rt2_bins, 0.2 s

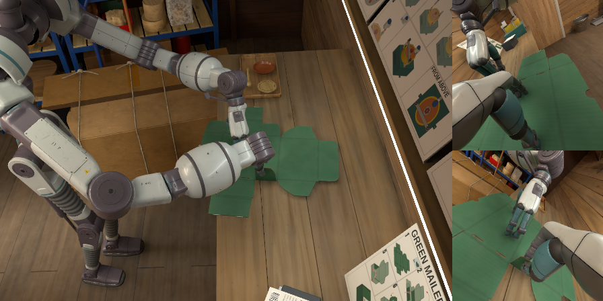R 773 -120 62, 13 -1 -99, 5 100 0, 0, tips 22 43 152, 26 59 153, 9 56 78. L 682 19 21, 2 -1 -100, -30 95 -1, 108, tips 18 6 153, 30 -121 155, 5 -123 153. Base. Camera 774 -1174 1278, -8 68 -73, 100 6 -5

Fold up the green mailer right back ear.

0 128 128 128 128 128 128 255 128 128 128 128 128 128 128 128 128 128 128 128 128 128 128 58 128 128 128 128 128 128 128 128 128 106 136 125
